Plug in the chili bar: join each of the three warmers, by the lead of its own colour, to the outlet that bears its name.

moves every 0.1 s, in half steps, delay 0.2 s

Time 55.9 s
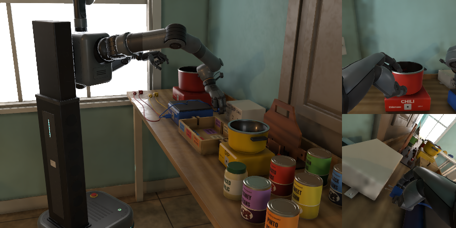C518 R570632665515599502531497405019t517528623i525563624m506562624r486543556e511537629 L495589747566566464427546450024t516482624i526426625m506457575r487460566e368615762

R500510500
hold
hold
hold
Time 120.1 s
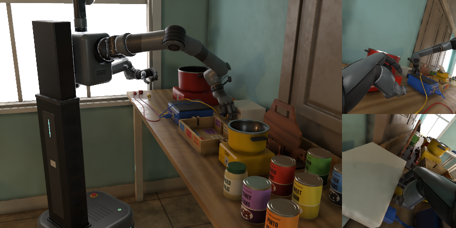C518 R580634654520598506528500404021t515529623i525567625m506566624r486543556e510538625 L479611748533538413414549489024t517481623i526426625m506456575r487460566e358615763

Rt500499500i500502500m500502500
Rt500494500i501505500m500505500r500499502
Rt501494500m500505500r500499505
Ri500502500m500503500r500498506
Rt501499500i500499500m500499500r500498506
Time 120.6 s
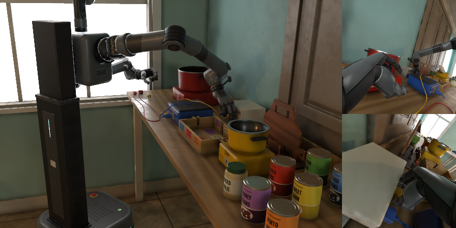C518 R580634654520598506529500404032t515523623i526572625m506572624r487542558e510538625 L479611748533538413414549489024t517481623i526426625m506456575r487460566e358615763

Rt501501500r500499505
R497496499r500500504
R495488498
R488476496
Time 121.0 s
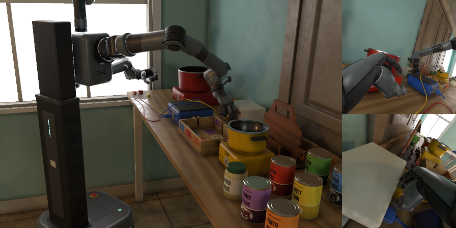C518 R580634654520598506529500404032t516522623i526571625m506571624r487540565e510538625 L479611747533538413414549489024t517481623i526426625m506456575r487460566e358615763

R481466495
R475458493
R473456492
R475466493
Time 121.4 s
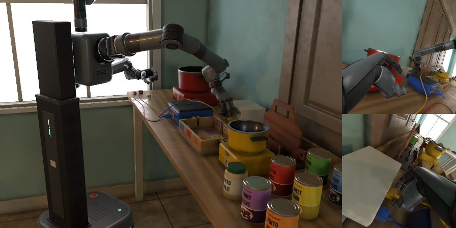C518 R576627653520598506529500404031t517523623i526571625m506571624r487541566e507535620 L479611747533538413414549489024t517481623i526426625m506456575r487460566e358615763

R483476496
R492488497
hold
hold
